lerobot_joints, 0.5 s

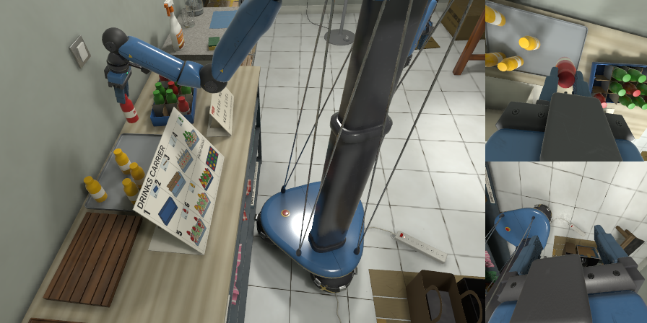R joints 49 4 110 0 -114 -49, 321 -495 975, 0 0 -100, 0 -100 0, 94. L joints 69 28 95 0 -107 1, 272 728 1079, 9 24 -97, 94 -34 0, 29. Torso joints 798. Base. Camera -736 491 1761, 64 -11 -76, -25 -96 -7
{"right_j1.pos": 49.2, "right_j2.pos": 4.2, "right_j3.pos": 109.8, "right_j4.pos": -0.1, "right_j5.pos": -114.0, "right_j6.pos": -49.2, "right_grip.pos": 100, "left_j1.pos": 69.5, "left_j2.pos": 27.6, "left_j3.pos": 94.6, "left_j4.pos": -0.1, "left_j5.pos": -107.1, "left_j6.pos": 0.7, "left_grip.pos": 30, "t1.pos": 797.8, "forward.pos": 0.0, "left.pos": 0.0, "turn_left.pos": 0.0}

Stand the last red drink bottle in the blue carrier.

{"right_j1.pos": 49.2, "right_j2.pos": 4.2, "right_j3.pos": 109.8, "right_j4.pos": -0.1, "right_j5.pos": -114.0, "right_j6.pos": -49.3, "right_grip.pos": 100, "left_j1.pos": 55.6, "left_j2.pos": 26.6, "left_j3.pos": 93.4, "left_j4.pos": -3.6, "left_j5.pos": -105.4, "left_j6.pos": 13.2, "left_grip.pos": 25, "t1.pos": 797.8, "forward.pos": -0.1, "left.pos": 0.1, "turn_left.pos": 0.0}
